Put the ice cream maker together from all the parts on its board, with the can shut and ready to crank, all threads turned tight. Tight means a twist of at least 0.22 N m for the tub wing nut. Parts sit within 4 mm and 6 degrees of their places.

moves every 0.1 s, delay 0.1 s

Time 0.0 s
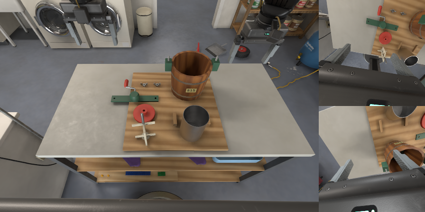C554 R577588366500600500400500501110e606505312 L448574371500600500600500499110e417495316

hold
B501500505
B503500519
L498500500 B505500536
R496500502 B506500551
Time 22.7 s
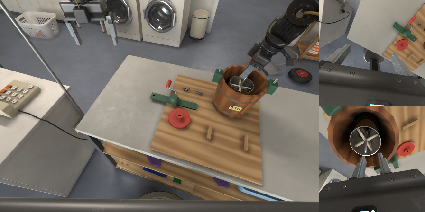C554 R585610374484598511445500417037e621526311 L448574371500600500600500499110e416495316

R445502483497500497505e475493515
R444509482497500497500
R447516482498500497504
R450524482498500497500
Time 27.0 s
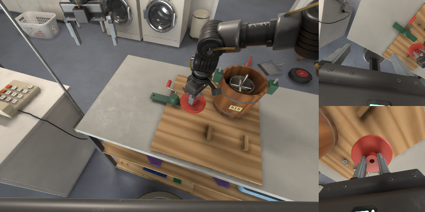C554 R539632358500600501428500431029e587537330 L448574371500600500600500499110e417495316

R529453509499512499500
R531455510500512499500e515464486
R534458511500512500500e516465484
R539465513500513500500e518475485
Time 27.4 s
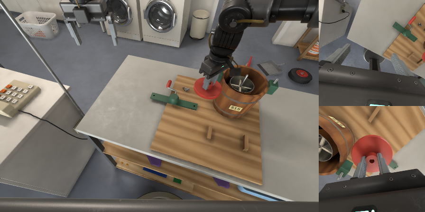C554 R551613362500600500417500444029e595524325 L448574371500600500600500499110e417495316

R545475514500514500500
R550488516500513500500
R553498517500513500500
R553505517500512499500
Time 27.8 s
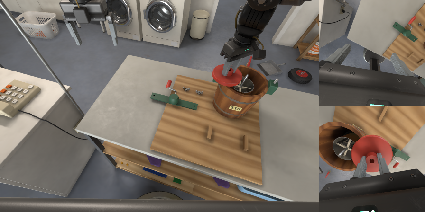C554 R569602368500600500408500461029e604517319 L448574371500600500600500499110e417495316

R551508517500512499500
R541507513500509499500e506507499
R530505509500507499500e503504499
R516502505e501502500
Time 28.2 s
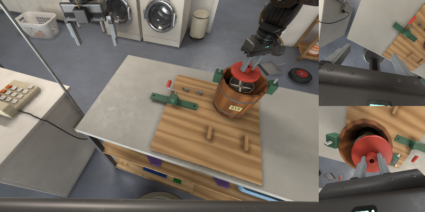C554 R589605374500600499403499476029e609521318 L448574371500600500600500499110e416495316

Re501502500
hold
hold
R500500500
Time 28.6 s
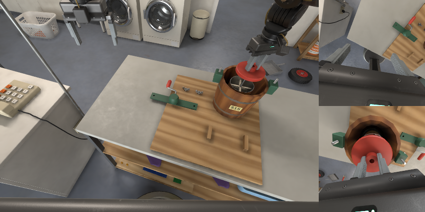C554 R593605375500600500402500479029e609521318 L448574371500600500600500499110e417495316

R500504500
R499510500
R499513501501500500500
R500514501
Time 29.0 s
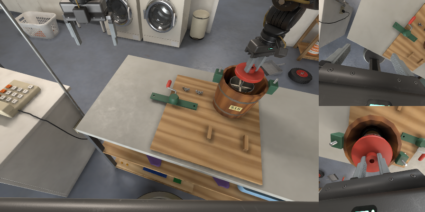C554 R593608376500600500402500479029e609523318 L448574371500600500600500499110e417495316

R500513500
R500511499
R500509500
R500509500
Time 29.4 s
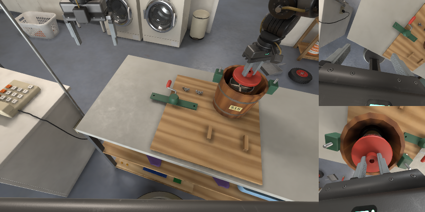C554 R593613376500600500402501479029e610526319 L448574371500600500600500499110e417495316

R499510500
R499510500
R500510500e500502500
R500510500
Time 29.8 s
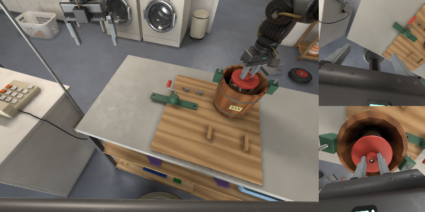C554 R593617376500600500402500479029e610529319 L448574371500600500600500499110e417495316

R500510499
R500510499
R500509500
R500509500
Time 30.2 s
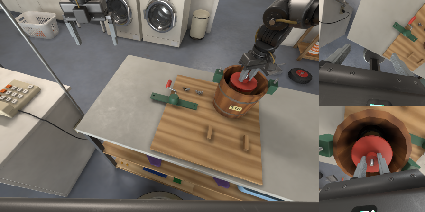C554 R593621376500600500402500479029e610530320 L448574371500600500600500499110e417495316

R500510500
R500510500
R500508500
hold
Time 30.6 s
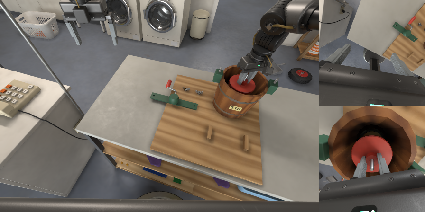C554 R593625376500600500402500479029e610533320 L448574371500600500600500499110e417495316

hold
hold
hold
R500502500500500500521
hold
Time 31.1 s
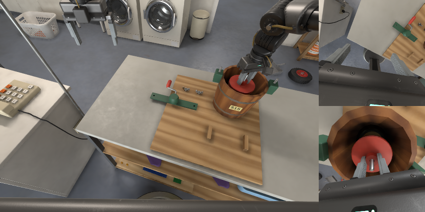C554 R593626376500600500402500479029e610533321 L448574371500600500600500499110e417495316

hold
hold
hold
hold
R500491500
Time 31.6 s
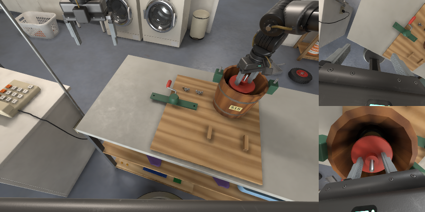C554 R593626376500600500402500479050e610534321 L448574371500600500600500499110e417495316

R500475500
R493462500500500500503
R481456500
R466462501500500500505
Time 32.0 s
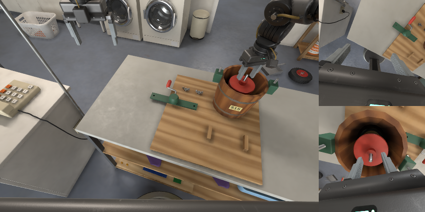C554 R591615376500600500402500479050e609529320 L448574371500600500600500499110e416495316

R453473503500500501500e475482507
R445485504500500501504e469488511
R442491504
R441496503500500501504
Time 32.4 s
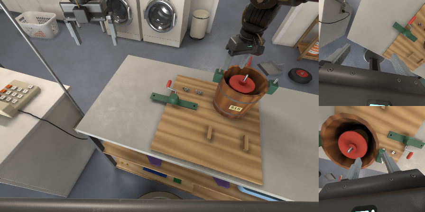C554 R572605377499600501402499479059e601521322 L448574371500600500600500499110e417495316

R440499503e458495511
R441504504500500501504e456497510
R443511504500500501500e457505510
R448524503500499501504
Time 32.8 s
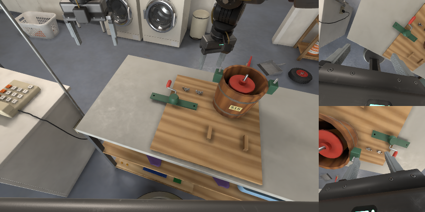C554 R548606379498600501402498480067e584520327 L448574371500600500600500499110e417495316

R455535503500499501500
R463545502500500502504
R470550502501500502500
R474552501501500501503
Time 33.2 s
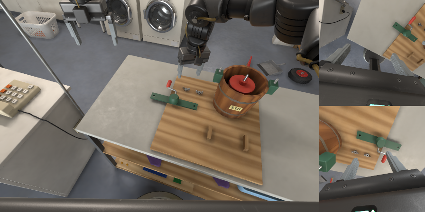C554 R530621380497600500402497479075e569530331 L448574371500600500600500499110e417495316

R476553502
R479547501501500501500
R483538501
R490524501
